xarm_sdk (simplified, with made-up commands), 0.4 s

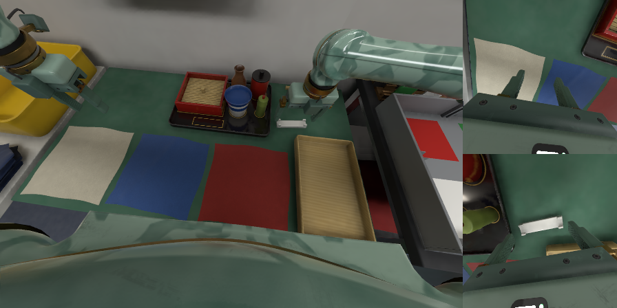R 514 -166 49, 10 2 -100, 9 -100 -1, 108. L 412 380 149, 8 -1 -100, 1 -100 1, 60. Base. Head 6 64. Camera 177 6 439, 43 4 -90, 10 -100 0
right.set_servo_cartesian([514.3, -165.8, 48.8, -179.3, -5.6, 5.3])
right.set_gripper_position(833)
left.set_servo_cartesian([411.7, 380.5, 149.1, 179.4, -4.5, 0.5])
left.set_gripper_position(465)
base.move(0.0, 0.0, 0.0)
head.move(5.6, 64.2)

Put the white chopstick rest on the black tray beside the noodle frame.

right.set_servo_cartesian([515.7, -166.1, 45.7, -179.5, -5.4, 5.0])
left.set_servo_cartesian([411.9, 380.4, 148.8, 179.4, -4.5, 0.5])
base.move(0.1, -0.1, 0.0)
head.move(5.6, 64.1)
